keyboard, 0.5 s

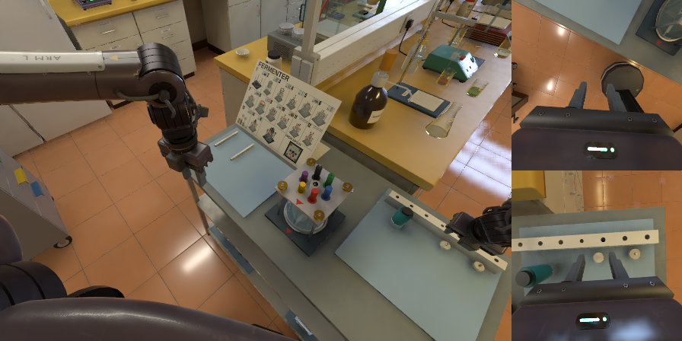R 589 655 283, 30 91 30, 71 0 -71, 45. L -156 478 363, 0 100 0, 88 0 -47, 37. Base. Camera 750, 0 78 63, 100 0 0

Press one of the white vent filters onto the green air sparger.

R> d5 f13 s1
